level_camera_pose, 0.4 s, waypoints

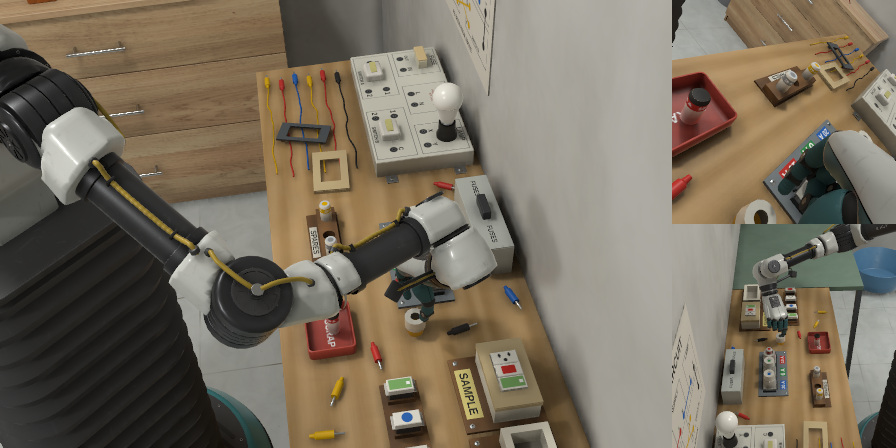R 56 1023 847, 0 100 1, -46 -1 89, 22, tips 16 21 124, 15 72 126, 7 43 74, -10 40 66, -21 40 59. Base. Camera 1093, -5 70 71, 100 7 0
R514756462500600501454499589022t500500500i500500500m500500500r500500500l500500500 B500500500

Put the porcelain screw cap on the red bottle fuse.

R514758462500600500454500589027t500495500i500505500
